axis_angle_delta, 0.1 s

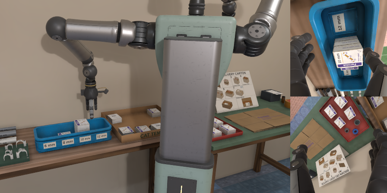R 534 -162 1292, 0 0 -100, 0 100 0, 126, tips 0 -75 145, 23 74 147, 0 74 147, -23 74 147. L 216 542 950, 4 2 -100, -92 -39 -5, 103, tips 0 61 145, 23 -60 147, 0 -60 147, -23 -60 147. Base. Camera -1098 -36 1488, 93 19 -30, 21 -98 2

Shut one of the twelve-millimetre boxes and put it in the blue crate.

right position: 0.2 0.1 0.0; middle: 0.0 0.0 0.0; ring: 0.0 0.0 0.0
left position: 5.1 -3.6 -0.2; rotation: 0.01 -0.02 -1.00 19.1; gripper: 10.8; thumb: 0.0 0.3 0.0; index: 0.0 -0.2 0.0; middle: 0.0 -0.3 0.0; ring: 0.0 -0.3 0.0
base: 0.0 0.0 0.0
